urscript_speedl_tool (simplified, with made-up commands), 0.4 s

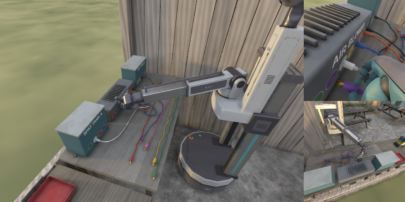R -209 863 976, -39 92 3, 28 9 95, 0, tips 18 36 103, 20 61 104, 7 32 70, -7 29 63, -17 31 56. Base. Camera 902, 1 62 78, 100 -2 0

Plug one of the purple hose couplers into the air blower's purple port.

speedl(in_tool([0.020, 0.002, 0.011, 0.00, 0.01, 0.05]), a=5)
rq_move(254)
set_thumb([0.000, 0.000, 0.000])
set_index([0.000, 0.000, 0.000])
set_middle([0.000, 0.000, 0.000])
set_ring([0.000, 0.000, 0.000])
set_little([0.000, 0.000, 0.000])
set_base([0.000, 0.000, 0.000])
